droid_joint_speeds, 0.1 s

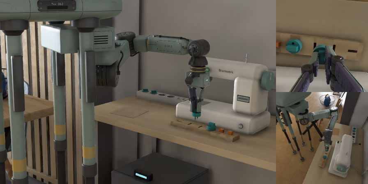R joints -53 99 83 123 -101 -91 -95, 621 -68 99, 1 0 -100, -40 92 0, 11. Torso joints 600. Base. Camera -487 -1468 589, 49 84 -24, 86 -51 1

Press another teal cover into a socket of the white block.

[-0.81, 0.05, -0.20, 0.36, -0.19, -0.02, -0.78, 1.00, 0.002, 0.000, 0.000, 0.00]
